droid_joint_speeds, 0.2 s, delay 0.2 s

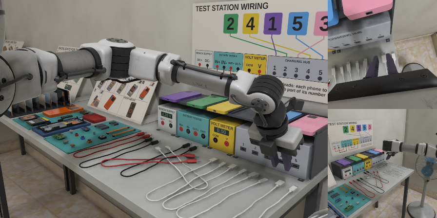R joints -6 91 100 95 -60 -73 -80, 748 -384 63, 47 -14 -87, -29 -96 0, 22. Torso joints 638. Camera -11 -479 407, 84 47 -27, 49 -87 -1

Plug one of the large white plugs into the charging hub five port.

[0.00, 0.00, 0.00, 0.01, 0.00, 0.00, 0.00, 0.80, 0.000]
